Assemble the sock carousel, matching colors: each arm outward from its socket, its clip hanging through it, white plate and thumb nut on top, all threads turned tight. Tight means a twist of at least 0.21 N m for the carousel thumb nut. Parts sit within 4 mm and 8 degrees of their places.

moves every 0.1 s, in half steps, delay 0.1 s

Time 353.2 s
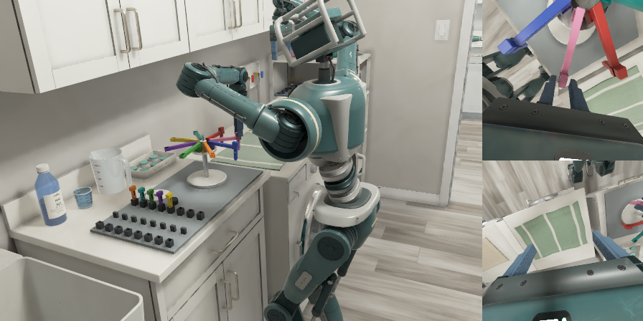C522 R534573690500600500447500415110e601552688 L486631625496600498470501595026e458564558

L493472490501496498500e504484482
L485478480502492496500
L465488456503486493500
L445496432506478487500
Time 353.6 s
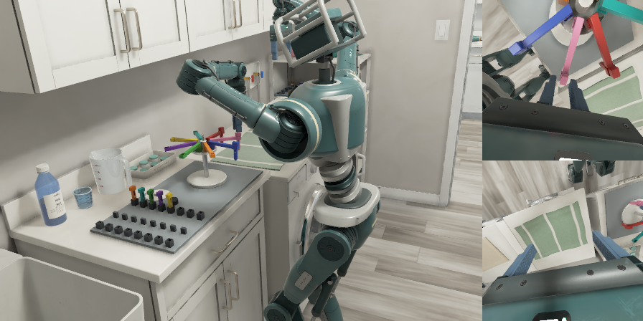C522 R534573691500600500447500415110e601553688 L485626623497600498468501595026e458561554

L427500411507472484500e464526373
L417500400508468482500e475532354
L414498397511466481500e488542348
L413500394513464481500e504550351
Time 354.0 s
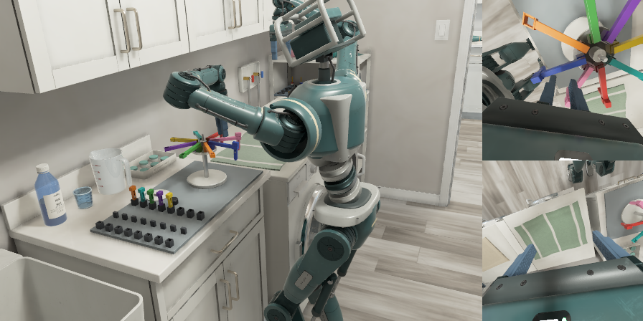C522 R534572690500600500447500415110e601552688 L471625606508600505450500587026e452567529

L411502393512464483500
L409506394514464484500
L408524396515464485500
L407546398515464487500
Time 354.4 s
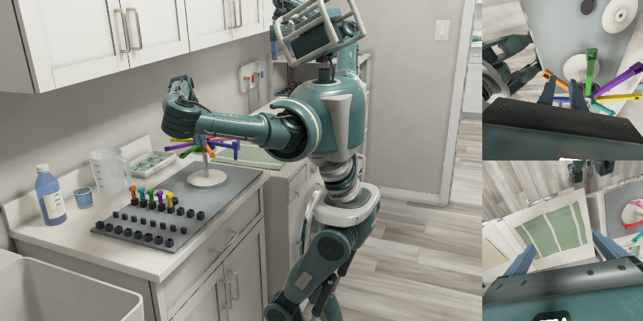C522 R534573690500600500447500415110e601553688 L453625583518597518429500571026e455579499

L414570403515468487500
L421584415515472491500
L441576435511478494500
L460558456506484496500
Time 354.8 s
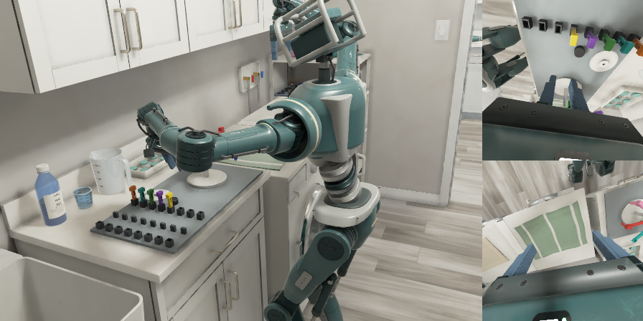C522 R534572690500600500447500415110e601553688 L435639562521592534415500552026e465593481

L478536480503492499500
L492522494
L498510499
L500504500
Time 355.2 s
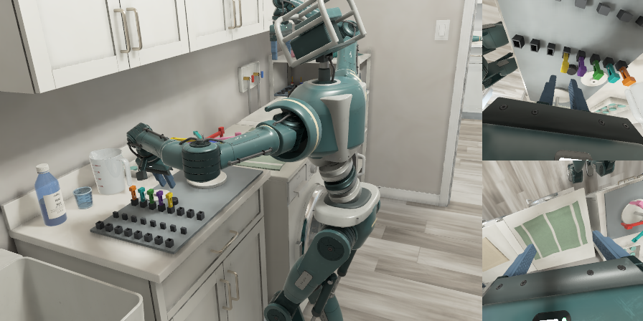C522 R534573691500600500447500415110e601553688 L429648556520590538411500546026e467596478

hold
hold
hold
L499504502
L499510502
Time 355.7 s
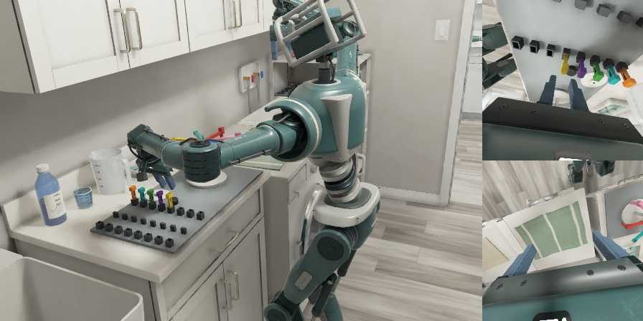C522 R534573690500600500447500415110e601552688 L429648556519591538411500546026e467596478

L500524500e498498504
L500534500e500498500
L500530500e499498502
L500522500500498500474e501502498
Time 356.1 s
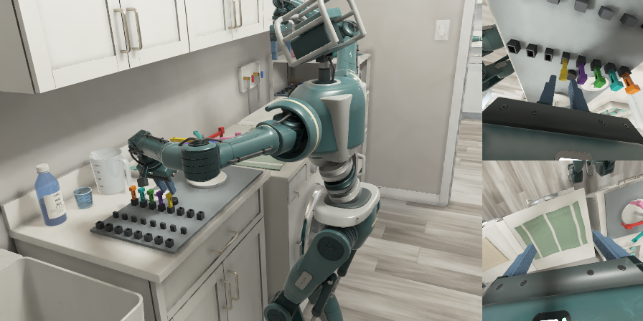C522 R534573690500600500447500415110e601552688 L429654556519591538411500546026e467596478

L500510500
hold
hold
L500498500
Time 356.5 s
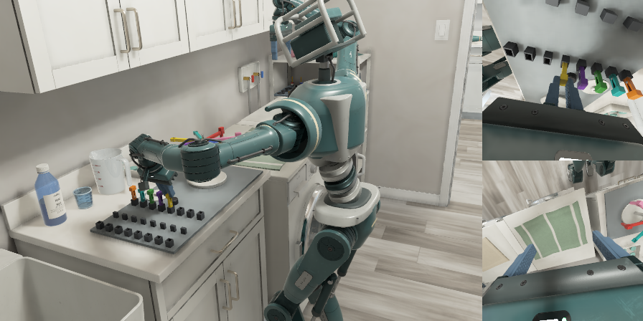C522 R534573690500600500447500415110e601552688 L429656556519591538411500545013e467596478

L500488500
L500472500
L500438504
L500406511500494500500
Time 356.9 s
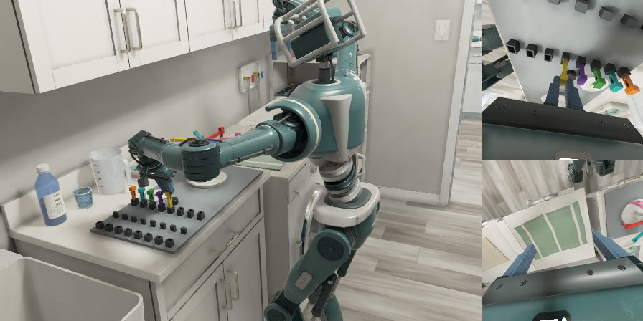C522 R534573690500600500447500415110e601553688 L429652556519591538411500545013e467596478

L498386534500480500500
L495382561498466499500
L493382595498446499500e467442551
L491388620498428499500
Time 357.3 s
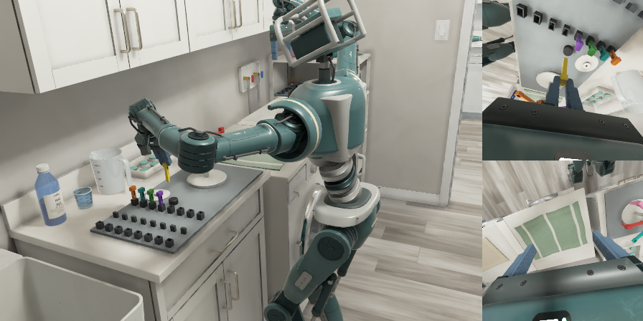C522 R534572690500600500447500415110e601552688 L428628565512591540404500528013e465591481

L491412636498418499500
L488444641498414499500
L488474641498414499500e472422623
L489494639499414497500e483424639
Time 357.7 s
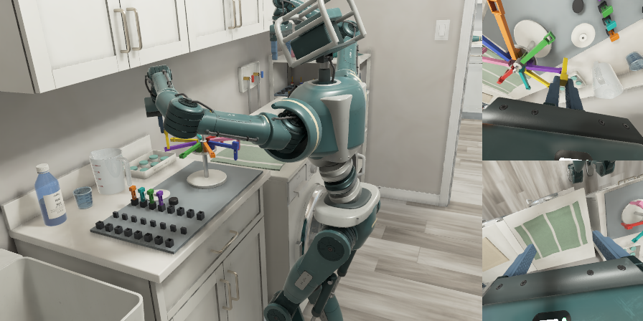C522 R534572690500600500447500415110e601553688 L426612594488592538405500470013e456576499

L488500637498414499500
L489504629498420499500
L493504606500432500500
L495506576501448498500
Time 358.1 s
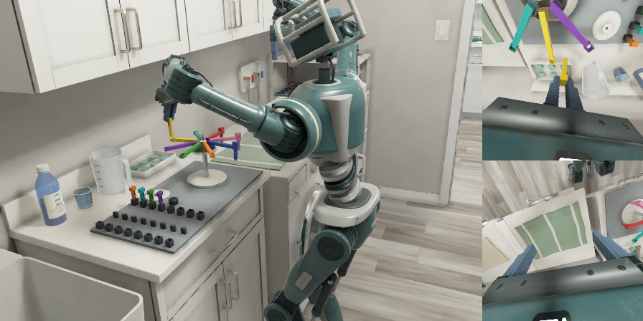C522 R534573691500600500447500415110e601552688 L424611622470592524437499422013e454562531

L494508543501470498500
L496510520500486500500
L498510505
L500512500
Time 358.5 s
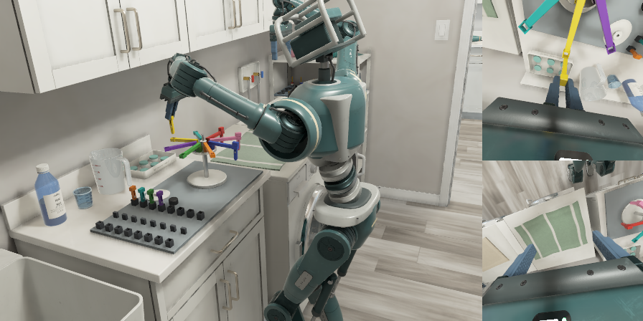C522 R534573690500600500447500415110e601552688 L423612630466592517454500411013e456561547

L498510499
L498506499
hold
hold
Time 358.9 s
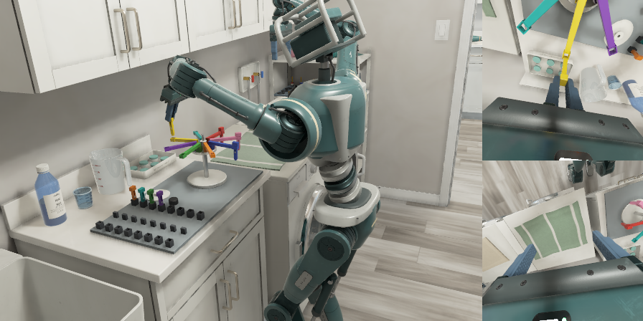C522 R534573690500600500447500415110e601552688 L423614630466592517454500411013e456562547

hold
L498502499
L498506499
L497512501500498500500
L498518499e501500503
L500522500
